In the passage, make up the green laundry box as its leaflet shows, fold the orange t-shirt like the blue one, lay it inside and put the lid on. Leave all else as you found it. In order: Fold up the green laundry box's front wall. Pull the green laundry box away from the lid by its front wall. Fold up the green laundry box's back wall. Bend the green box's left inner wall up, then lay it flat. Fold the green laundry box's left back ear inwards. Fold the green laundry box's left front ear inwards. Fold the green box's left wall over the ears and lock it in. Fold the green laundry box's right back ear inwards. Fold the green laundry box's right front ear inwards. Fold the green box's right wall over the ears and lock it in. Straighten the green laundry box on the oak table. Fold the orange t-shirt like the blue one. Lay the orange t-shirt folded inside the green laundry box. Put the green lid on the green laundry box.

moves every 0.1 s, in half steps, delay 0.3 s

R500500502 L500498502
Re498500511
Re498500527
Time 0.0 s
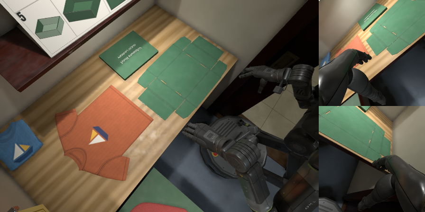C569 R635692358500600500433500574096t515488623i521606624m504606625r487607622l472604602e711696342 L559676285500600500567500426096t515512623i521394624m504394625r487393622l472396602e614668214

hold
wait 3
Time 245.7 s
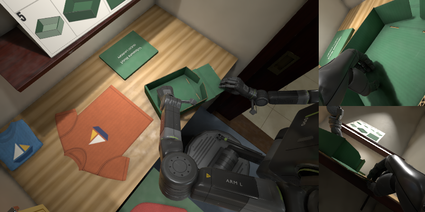C569 R607714363417547529456412515002t515541622i521556625m504559625r488560621l472556609e725679337 L530712342500600501506501400029t514475623i521432624m504430625r487427622l472425610e526625250

L498454500t500502500i500498500
Rt502506498i500494498m500498499 L500446500
L500456498t500501500
L500476500
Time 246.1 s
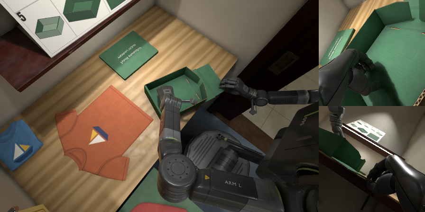C569 R606714363417547529456412516002t515541622i521556625m504559624r488559621l472556609e726679337 L530709341500600500507500400035t515477624i521428625m504427625r487427622l472425610e525624249

Rm500498500
hold
R500498500500500500500 L502496500500504500500
L511490504500514500500
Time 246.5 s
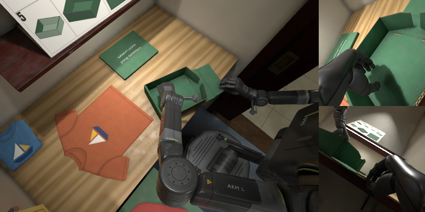C569 R606714363417547529456412516002t516540622i521556625m504559624r488559621l472556609e726679337 L530702341500600500507500400036t515479624i521427625m504427626r487427622l472425610e525620246

L520484509500524500500
L526480512500530500500
L528478509500530500500
L528478509500530500500
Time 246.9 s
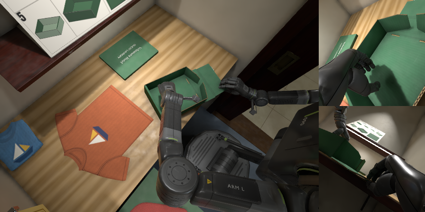C569 R606714363417547529456412515002t516540622i521556625m504559625r488559621l472556609e726679337 L531701341500600500501500400036t515479624i521427625m504427626r487427622l472425610e525619247

L526480510500530498500
L526480510500532498500
L526480510500532500500
L526480510500532500500
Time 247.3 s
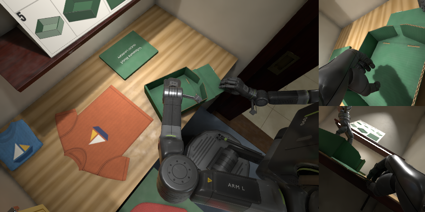C569 R606714363417547529456412515002t516540622i521556625m504559625r488559621l472556609e726679337 L537697344500600500480500402036t515479624i521427625m504427626r487427622l472425610e525619248

L528480511500530500500e505504517
L541486517500532500500e507504531
L555492523500532500500e511508541
L562498528500534500500e516514546
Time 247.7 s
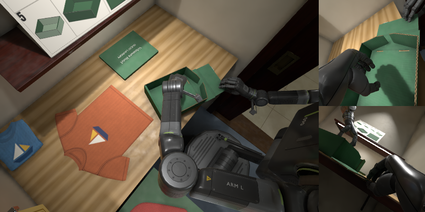C569 R606714363417547529456412515002t516540622i521556625m504559625r488559621l472556609e726679337 L542693346500600500459500409036t515479624i521427625m504427626r487427622l472425610e526622250

L562496528500534500500e518514548
L562496528500534500500e521514549
L561496526500534500500e521512551
L561496526500534500500e525512553
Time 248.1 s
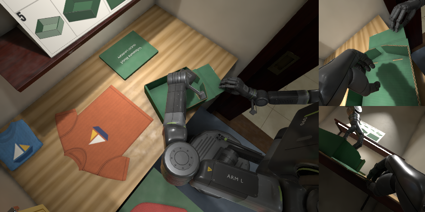C569 R606714363417547529456412515002t516540622i521556625m504559625r488559621l472556609e726679337 L553691350500600500440500420036t515479624i521427625m504427626r487427622l472425610e528623257

L559498526500532500500e527512552
L551504524500526498500e528516546
L540510522500522498500e525514540
L536514518500520500500
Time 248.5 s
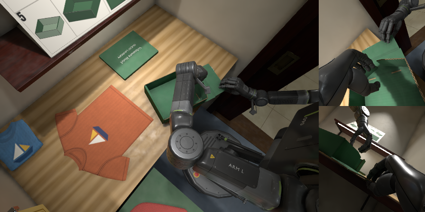C569 R606714363417547529456412515002t516540622i521556625m504559625r488559621l472556609e726679337 L565691356500600500423500437036t515479624i521427625m504427626r487427622l472425610e532626267

R498500498 L531518517500518500500
L522522510
L509530505502504500500
L502534500
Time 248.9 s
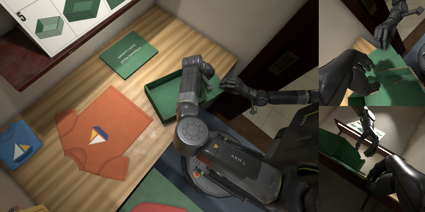C569 R606714363417547529456412516002t516540622i521556625m504559625r488559621l472556609e726679337 L574693360500600500414500449036t515479624i521427625m504427626r487427622l472425610e537629276

L502534500
L500534500
L500534500
L498534498500500500500
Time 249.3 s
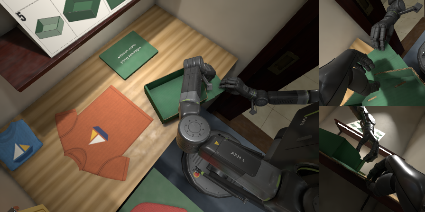C569 R606714363417547529456412515002t516540622i521556625m504559625r488559621l472556609e726679337 L576699362500600500412500452036t515479624i521427625m504427626r487427622l472425610e540633279

L495532497
L488528492
L484522491e499506496
Rt500506498
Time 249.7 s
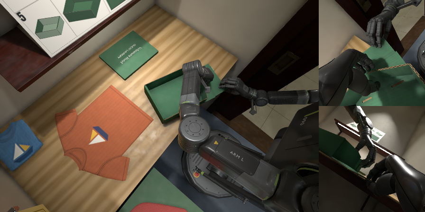C569 R606714363417547529456412515002t516540622i521556625m504559625r488559621l472556609e726679337 L576706362500600500412500452036t515479624i521427625m504427626r487427622l472425610e542637280

hold
hold
L491498493
L480498487
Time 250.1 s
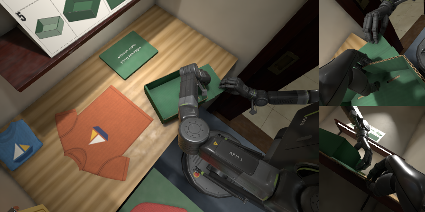C569 R606714363417547529456412515002t515540623i521556625m504559625r488559621l472556609e726679337 L574710361500600500412500452036t515479624i521427625m504427626r487427622l472425610e542639279

L473500484
L475500486
L475500486
L475500486
L475500484
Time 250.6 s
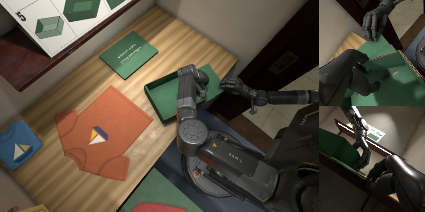C569 R606714363417547529456412515002t515540623i521556625m504559625r488559621l472556609e726679337 L571710359500600500412500452036t515479624i521427625m504427626r487427622l472425610e541639277

L475500484
L473500484
L475500486
L475500486
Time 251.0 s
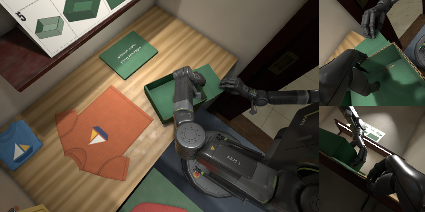C569 R606714363417547529456412516002t515540623i521556625m504559625r488559621l472556609e726679337 L567710356500600500412500452037t515479624i521427625m504427626r487427622l472425610e539639274

L475500486
L473500484
L475500486
L482500491e495492495
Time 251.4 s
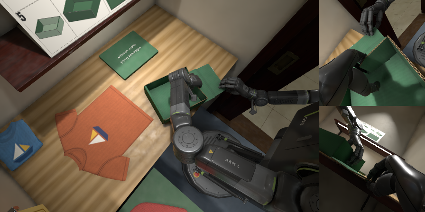C569 R606714363417547529456412516002t515540623i521556625m504559625r488559621l472556609e726679337 L562710354500600500412500452037t515479624i521427625m504427626r487427622l472425610e538640272

Li501501500
L498498498
Ll501500499
Li500501500
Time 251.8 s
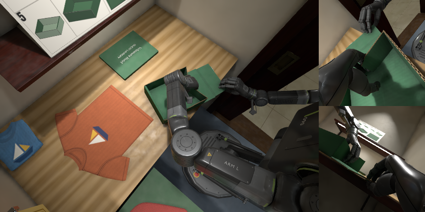C569 R606714363417547529456412515002t515540623i521556625m504559625r488559621l472556609e726679337 L557710351500600500412500452037t515479624i521427625m504427626r487427622l472425609e537640270

hold
hold
L498498498
Li499501500l499500501
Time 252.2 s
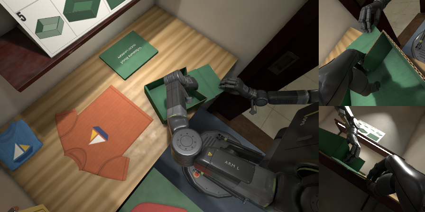C569 R606714363417547529456412515002t515540623i521556625m504559625r488559621l472556609e725679337 L557710351500600500412500452036t515479624i522427625m504427626r487427622l473425609e536639270

hold
hold
hold
L498502498
L498510498
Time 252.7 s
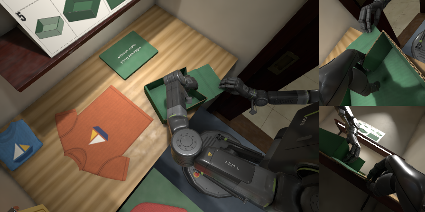C569 R606714363417547529456412516002t515540623i521556625m504559625r488559621l472556609e725679337 L557710351500600500412500452036t515479624i521428625m504427626r487427622l472425609e536639270

L500516498
L500518498
L500516498i501500500
L498518498
Rt502507498m500497499r500499500l500499500
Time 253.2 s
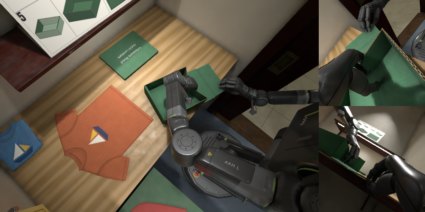C569 R606714363417547529456412515002t515540623i521556625m504559625r488559621l472556609e725679337 L557712351500600500412500452036t515479624i521428625m504427625r487427622l472425609e537640270

Rt502509497i499493498 Li500499501m500499500l500501499
Rt502511496m501496498 Lt499499501
Rt502512496i500492497r500499500
Ri500492497 Li500498500l500499500
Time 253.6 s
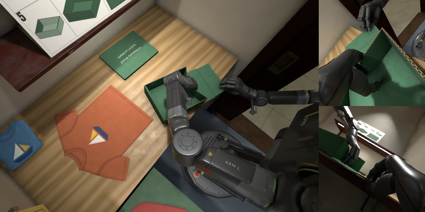C569 R606714363416547529456411515002t515540623i521556625m504558625r488559621l472555609e725679337 L557712352500600501412500452036t516480624i521429625m504428625r487427622l472425609e537640270

Ri500491497r500498499 Lt498499500l501500500
R498496500 Li500497500l501500500
R498492500499498496500
R498488500499496496500 Ll500499501
R498486498497496496500 L499516496i499498501
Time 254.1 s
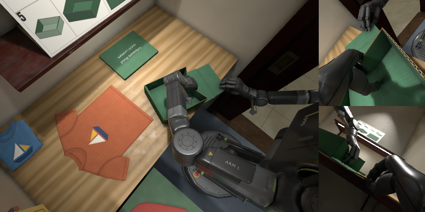C569 R606714363416546529456411515001t515541623i521556625m505558625r488558621l472555609e725679337 L557712352500600500412500452036t516479625i521428625m504427625r487427622l473425609e537640270

R496486499497496496500 Ll499500501
R496486501499496496500 Lt497499500i499497501
R496486501499496496500t503512495r500499500
R496486499497496496500 Lt498499500
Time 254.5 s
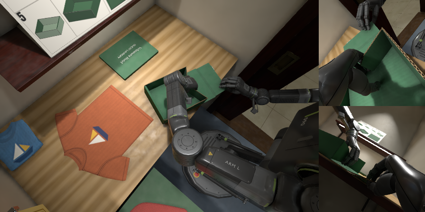C569 R606712362417548527454412515001t515540623i521555625m505558625r487559621l472555609e726678338 L557712352500600500412500452036t515479625i521429625m504427625r487427622l473424609e537640270

R496486499497496496500 Ll500500499
R496486499498496498500t503513495i499493497 L498516498i500496501
R496486499500496498500i499494497
R494486499500494498500 Li501495500
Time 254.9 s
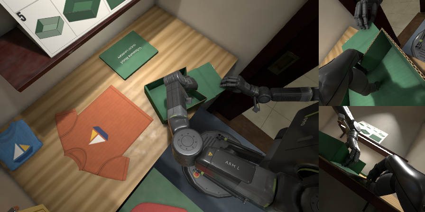C569 R606710362417550525452413514001t515540623i521554625m505558624r487559621l472555609e727676340 L557712351500600500412500452036t515479625i520429625m504427625r487427622l472425610e537640270

R494486499499494496500i500495498
R494486499497496496500m500498499
R494486499498496498500t504514495
R494486499498496498500 Li500497501
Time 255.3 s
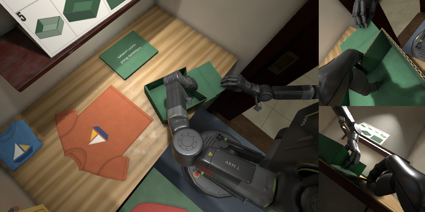C569 R605707362417551522451414512001t515539623i520553624m505557624r487559621l472555609e728675341 L557712351500600500412500452036t515479625i521428625m504427625r487427622l472425609e537640270

R494486499498496498500
R494486499497496496500t504515494
R491488497i500497499 Ll500500501
R491488497500496498500 Lt497499499i500497500
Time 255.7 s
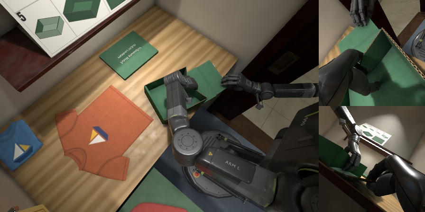C569 R605705362417552520449415512001t515539623i521552624m505557624r487560621l472555609e729674343 L557712351500600500412500452037t515479625i521427625m504427625r487427622l472425609e537640270

R491486497498496498500
R491486497497494496500t505515494m499499500 Li500498501
R491488497 Ll500501500
R491488497500496498500
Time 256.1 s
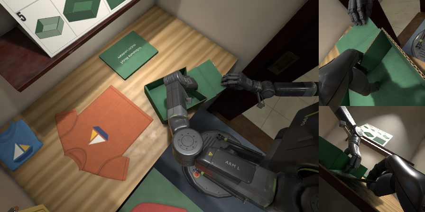C569 R604702361417553518448416510001t514539623i521552624m505557624r487560622l472555609e729673344 L557712351500600500412500452037t515479624i521427625m504427625r487427622l472424610e537640270

R489486498498496498500 Lt499499500
R489486498498496498500t506516494 Ll501500499
R489488498497496496500 Lt499499501i500496501
R489488498497496496500i499498499 Lt500499501
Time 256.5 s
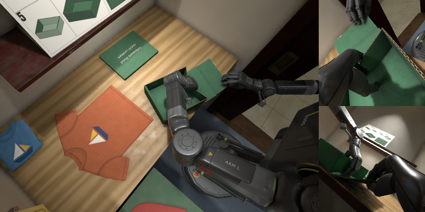C569 R603700361418555515446416509001t514539623i521552624m504557624r487561622l472555609e729672346 L557712352501600501412501452036t514479624i521428625m504427625r487427622l472425610e537640270

R487488498498496498500
R487490498498496498500i500499499 Ll499500500
R487490498498496498500i500499500
R487490498497496496500 Lt501500500
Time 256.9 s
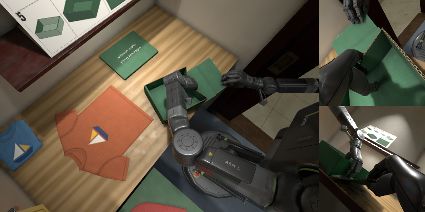C569 R602698360419557513444418508001t514539623i520551624m504557624r487562622l472555609e729671347 L557712352500600501412501452036t514478624i521428626m504427625r487427622l473425609e537640270

R487488498497496496500 Li500496500
R487490496497496496500
R487490496498496498500t507517493 Lt502500500l500500501
R487492496498496498500 Lt502501500
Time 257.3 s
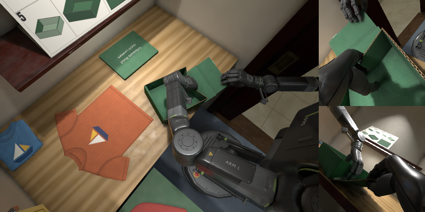C569 R601696360419558511443418507001t514539623i520552624m504557624r487562622l472555609e729671349 L557712352500600500412500452036t514478624i521428626m504427625r487427622l472425609e537640270

R487492496497496496500
R487492496497496496500t507516494
R487490496497496496500 Lt502501501i499497501
R487492496498496498500i500500499
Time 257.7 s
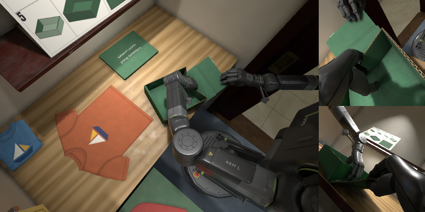C569 R600694359419559508442419505001t514539623i520552624m504558624r487563622l472555609e728671350 L557712352500600500412500452036t514478624i521427625m504427625r487427622l472425610e537640270

R485492496498496498500t508516493r501494498 Lt503501501l500500499
R487494498498496498500
hold
Ri500499500r500495498 Lt503502500
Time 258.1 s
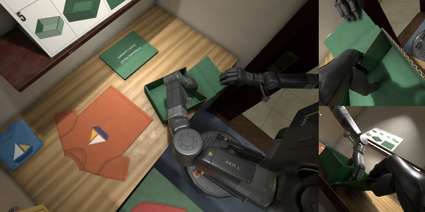C569 R599692358420560506440420503001t514539623i520552624m504558624r487563622l472555609e727670352 L557712352500600500412500452036t514478624i521427626m504427625r487427622l473425610e537640270

hold
Rt508516493 Lt504502500i500497500
Rr500496499 L495516495
L493516493
L488516490t504502501l500500501
L486516488
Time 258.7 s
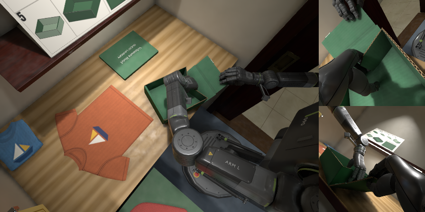C569 R598691358420560505440420502001t514539623i520552624m504558625r488564622l472555609e727670354 L557712352500600501412500453036t514479624i521428625m504427625r487427622l473425609e537640270

L484518487m500501500
Rt507516494 L482518487t503505501i499501500
L482518487i499502500
L482518487t503507501i499504500
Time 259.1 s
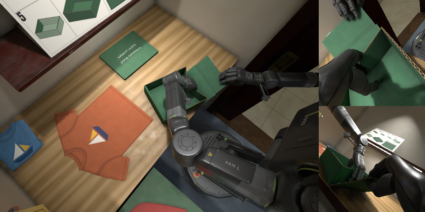C569 R598691358420560505440420503001t515539623i520552624m504558625r488564622l472555609e727670354 L556712351500600501412501453036t515476624i521424625m504427625r487427622l473425610e537640270

L481518485t502508501i500505500
Ri500499500m500497499 L481518485t501509502i500507500l500500499
L481518485t500509502i500508500
L481518485t499509501i500509499
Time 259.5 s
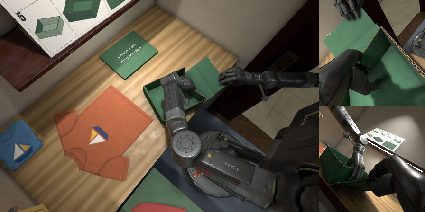C569 R597692358420560505440420503001t515540623i520552624m504559625r488564622l472555609e726670354 L554712350501600501412501452036t517475624i520422626m504428625r487427622l473425610e536641269

L479518485t498511501i500508499l499500500
L479518485t498512501i500508499
L479518485t497513501
L479518483i501505499
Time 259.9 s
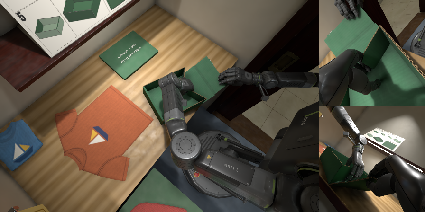C569 R597692358420560504440420503001t515540623i520553624m504559625r488564622l472555609e726670354 L552712349501600501412501452033t518475624i520426626m504428625r487427622l473425609e536641268

L479518483t496513501
L479518485t496513501l501500500
L479516485i500501500
L479518485t497515501
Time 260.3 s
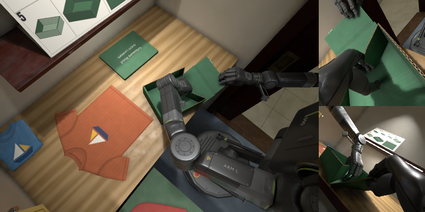C569 R597692358420561504440420503001t515540623i520553624m504559625r488564622l472555609e726670354 L550712347500600501412501452032t517476624i521430625m504428625r487427622l472425609e535641267

L479518485i500499500l500501501
L479518485t497515501i500498500
Rm501496498 L479516485
L479518485i500498501
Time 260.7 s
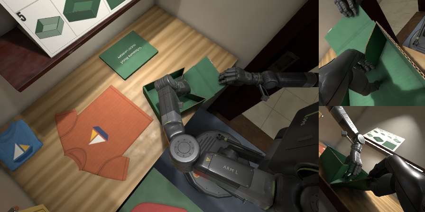C569 R597692358421561504440420503001t515540623i520553624m504559625r488564622l472555609e726670354 L548712346500600501412500452033t515478624i521431625m504427625r487427622l473425609e535641266

L479518485
Ri500499500 L479518485t499512501
L481518485i499502500l500500499
L481518485t501505501
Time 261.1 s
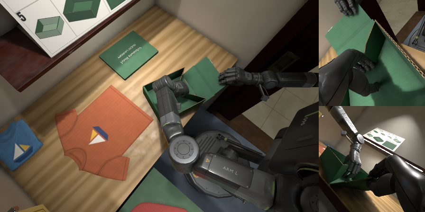C569 R597692358421561504440420503001t516540623i520553624m505558625r488564622l472555609e726670354 L545712345500600501412500452039t514481624i522427625m504428625r487427622l473425610e535641265

L479518485t501505501i499506499
Rt505516493 L479518485t501505501i500507499
L481518485t502507501
L481518485i500499500
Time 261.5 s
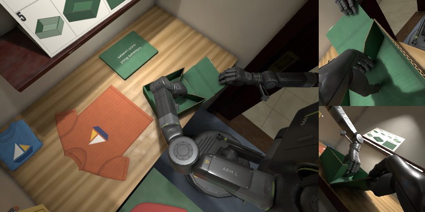C569 R597692358421561504440420503001t516540623i521553625m505558625r488564622l472555609e726670354 L543712344500600501412501452041t513482625i521425626m504428625r487427622l473425609e534641264

L481516483t502512501i500498500
L481516483t502514501
L481518485t502515501
L483518485
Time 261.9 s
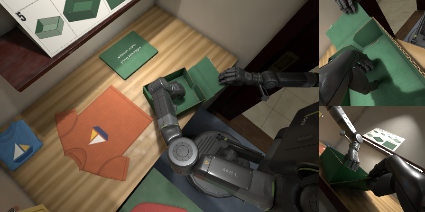C569 R597692358421561504440420503001t516540623i521553625m505558625r488564622l472555609e726670354 L541712343500600501412500452031t514474624i521429625m504428625r487427622l473425609e534641263

L483518485t501514501
L481518483t501515501
L483518485
L483518485t500514500
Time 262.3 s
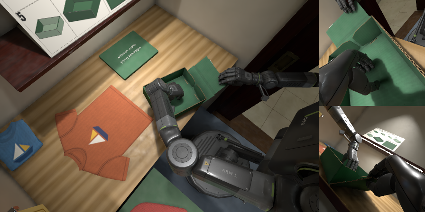C569 R597692358421561504440420503001t516540623i521553625m505558625r488564622l472555609e726670354 L538712342500600501412500452035t515477624i521427625m504428625r487427622l473425609e534641263

L483518485i501502500
L481518483
L483518485498500500500t499507501
L483518485t499503501i500507500
